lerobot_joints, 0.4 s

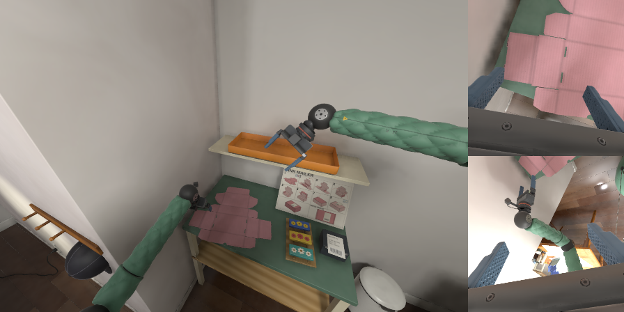R joints 98 54 -92 111 -59 61 -93, 718 -125 579, -5 63 -77, -60 -64 -49, 110. L joints 19 24 -20 104 24 -87 15, 799 248 174, 42 -7 -91, -18 -98 0, 110. Torso joints 923. Base. Camera 155 5 906, 86 6 -51, 7 -100 0
{"right_j1.pos": 98.0, "right_j2.pos": 53.8, "right_j3.pos": -91.9, "right_j4.pos": 111.3, "right_j5.pos": -58.7, "right_j6.pos": 61.4, "right_j7.pos": -92.6, "right_grip.pos": 100, "left_j1.pos": 19.1, "left_j2.pos": 24.5, "left_j3.pos": -20.3, "left_j4.pos": 103.7, "left_j5.pos": 24.4, "left_j6.pos": -87.0, "left_j7.pos": 14.6, "left_grip.pos": 100, "t1.pos": 922.7, "forward.pos": 0.0, "left.pos": 0.0, "turn_left.pos": 0.0}

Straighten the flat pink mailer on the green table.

{"right_j1.pos": 88.1, "right_j2.pos": 52.5, "right_j3.pos": -87.7, "right_j4.pos": 112.4, "right_j5.pos": -54.6, "right_j6.pos": 46.2, "right_j7.pos": -78.5, "right_grip.pos": 100, "left_j1.pos": 18.9, "left_j2.pos": 24.4, "left_j3.pos": -20.4, "left_j4.pos": 103.3, "left_j5.pos": 24.3, "left_j6.pos": -86.5, "left_j7.pos": 14.5, "left_grip.pos": 100, "t1.pos": 928.7, "forward.pos": 0.0, "left.pos": 0.0, "turn_left.pos": 0.0}
